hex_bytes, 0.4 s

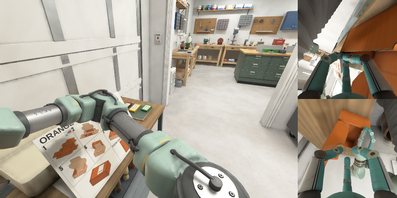R -356 334 33, -37 82 -44, 65 -12 -75, 26, tips 0 -21 147, 18 10 146, -19 10 146. L -323 485 -41, 25 72 64, -70 60 -39, 6, tips 0 -5 138, 3 -14 146, -8 -10 149. Base. Head -61 27. Camera 1405, 0 46 89, 100 0 0

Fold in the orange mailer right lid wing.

81F8367F382C85B857A8D80074F8038A886180876785B8017E17C07D380A822816FFF8008008007FD7FB806800800800800800800800800
